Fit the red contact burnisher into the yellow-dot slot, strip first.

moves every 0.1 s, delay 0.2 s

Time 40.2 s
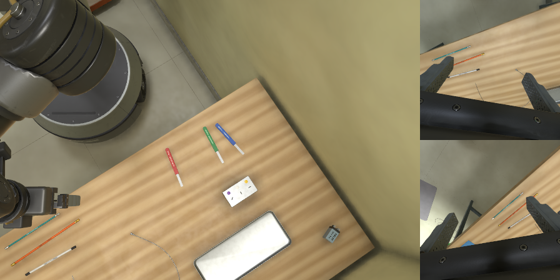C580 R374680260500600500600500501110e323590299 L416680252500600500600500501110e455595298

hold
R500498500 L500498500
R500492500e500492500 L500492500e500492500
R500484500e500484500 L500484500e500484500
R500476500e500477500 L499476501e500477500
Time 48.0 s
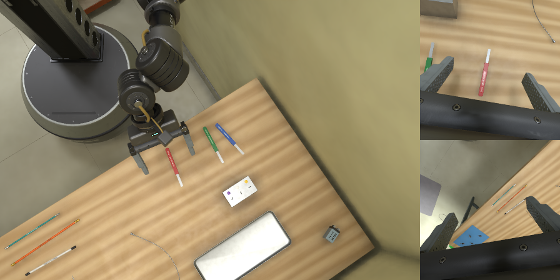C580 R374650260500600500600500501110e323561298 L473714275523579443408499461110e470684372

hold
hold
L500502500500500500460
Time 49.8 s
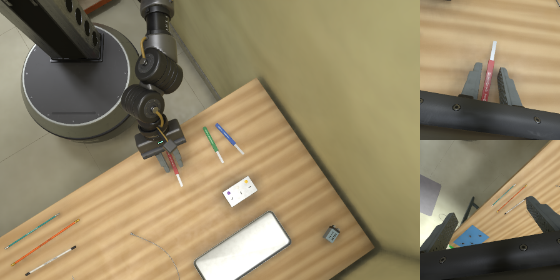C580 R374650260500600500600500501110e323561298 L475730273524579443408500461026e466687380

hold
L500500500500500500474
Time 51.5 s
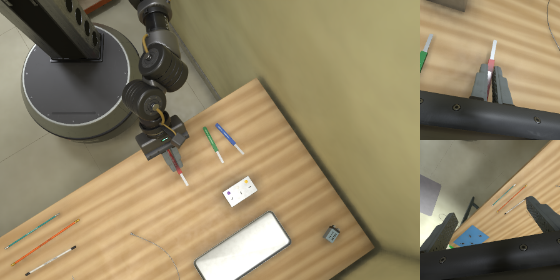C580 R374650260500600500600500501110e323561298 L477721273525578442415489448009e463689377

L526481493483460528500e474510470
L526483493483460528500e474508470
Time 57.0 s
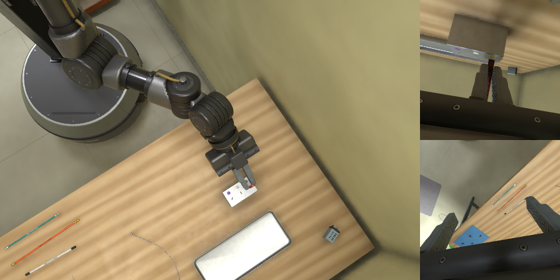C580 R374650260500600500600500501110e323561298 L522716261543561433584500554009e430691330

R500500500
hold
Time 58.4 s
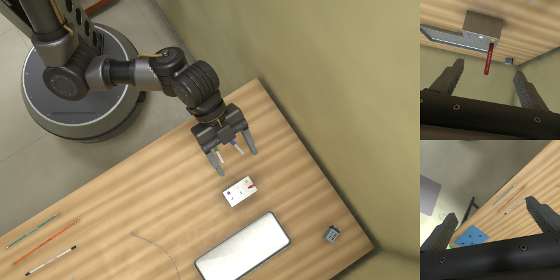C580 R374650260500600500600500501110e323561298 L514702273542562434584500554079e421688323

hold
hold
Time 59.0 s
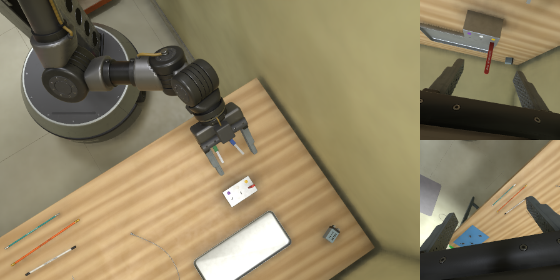C580 R374650260500600500600500501110e323561298 L514701273542562434584500554079e420687322

hold
hold
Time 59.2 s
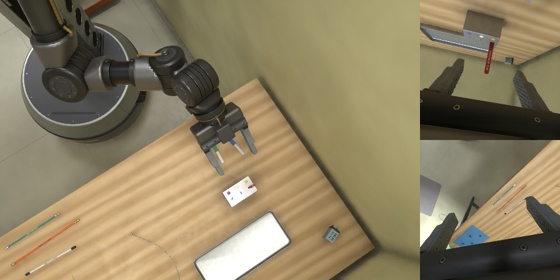C580 R374650260500600500600500501110e323560298 L514701273542562434584500554079e420687322

done
